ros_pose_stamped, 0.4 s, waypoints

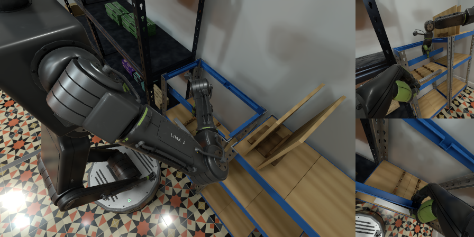R 421 -200 188, -31 12 -94, 92 -22 -33, 4, tips 15 36 123, 24 55 125, 6 54 124, -11 43 56, -22 42 51. L 194 62 224, 12 -57 -81, -89 30 -34, 0, tips 14 -42 123, 22 -51 126, 4 -49 125, -12 -51 122, -28 -53 110. Base. Camera 20 -465 828, 41 39 -83, 75 -66 5
right_pose: {position: {x: 0.4211, y: -0.2000, z: 0.1883}, orientation: {x: -0.776, y: -0.607, z: 0.086, w: 0.148}}
right_gripper: {position: 0.0037}
right_thumb: {thumb_x: 0.0150, thumb_y: 0.0361, thumb_z: 0.1231}
right_index: {index_x: 0.0240, index_y: 0.0553, index_z: 0.1254}
right_middle: {middle_x: 0.0056, middle_y: 0.0542, middle_z: 0.1237}
right_ring: {ring_x: -0.0105, ring_y: 0.0433, ring_z: 0.0556}
right_little: {little_x: -0.0220, little_y: 0.0417, little_z: 0.0507}
left_pose: {position: {x: 0.1935, y: 0.0616, z: 0.2243}, orientation: {x: 0.519, y: -0.798, z: 0.285, w: 0.109}}
left_gripper: {position: 0.0000}
left_thumb: {thumb_x: 0.0143, thumb_y: -0.0421, thumb_z: 0.1232}
left_index: {index_x: 0.0217, index_y: -0.0513, index_z: 0.1256}
left_middle: {middle_x: 0.0043, middle_y: -0.0493, middle_z: 0.1250}
left_ring: {ring_x: -0.0123, ring_y: -0.0509, ring_z: 0.1217}
left_little: {little_x: -0.0276, little_y: -0.0529, little_z: 0.1096}
base: {forward: 0.0000, left: 0.0000, turn_left: 0.000}

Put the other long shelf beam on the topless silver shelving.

right_pose: {position: {x: 0.4111, y: -0.1994, z: 0.2106}, orientation: {x: -0.776, y: -0.606, z: 0.088, w: 0.151}}
right_gripper: {position: 0.0006}
right_thumb: {thumb_x: 0.0161, thumb_y: 0.0438, thumb_z: 0.1205}
right_index: {index_x: 0.0225, index_y: 0.0496, index_z: 0.1233}
right_middle: {middle_x: 0.0055, middle_y: 0.0520, middle_z: 0.1228}
right_ring: {ring_x: -0.0103, ring_y: 0.0428, ring_z: 0.0557}
right_little: {little_x: -0.0212, little_y: 0.0407, little_z: 0.0515}
left_pose: {position: {x: 0.1943, y: 0.0616, z: 0.2239}, orientation: {x: 0.519, y: -0.798, z: 0.285, w: 0.108}}
left_gripper: {position: 0.0008}
left_thumb: {thumb_x: 0.0155, thumb_y: -0.0439, thumb_z: 0.1228}
left_index: {index_x: 0.0216, index_y: -0.0490, index_z: 0.1255}
left_middle: {middle_x: 0.0044, middle_y: -0.0488, middle_z: 0.1248}
left_ring: {ring_x: -0.0123, ring_y: -0.0514, ring_z: 0.1217}
left_little: {little_x: -0.0275, little_y: -0.0537, little_z: 0.1096}
base: {forward: -0.0003, left: 0.0002, turn_left: 0.000}
